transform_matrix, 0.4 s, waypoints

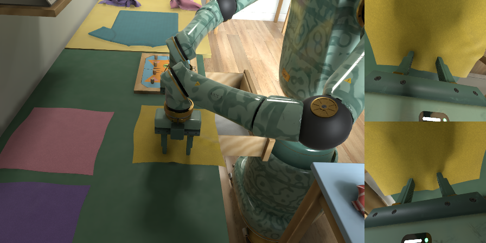R 513 77 773, 0 0 -100, 100 -10 0, 53. L 528 250 773, 0 0 -100, -100 9 0, 52. Base. Camera 577 760 1307, -9 -76 -65, -100 7 5
right matrix: 0.097 0.995 -0.001 0.513 0.995 -0.097 -0.003 0.077 -0.003 -0.001 -1.000 0.773; gripper: 0.053
left matrix: -0.094 -0.996 -0.002 0.528 -0.996 0.094 0.005 0.250 -0.005 0.002 -1.000 0.773; gripper: 0.052
base: 0.000 0.000 0.000

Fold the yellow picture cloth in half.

right matrix: 0.098 0.995 -0.001 0.514 0.995 -0.098 -0.003 0.077 -0.003 -0.001 -1.000 0.773; gripper: 0.052
left matrix: -0.094 -0.996 -0.002 0.529 -0.996 0.094 0.004 0.251 -0.004 0.002 -1.000 0.773
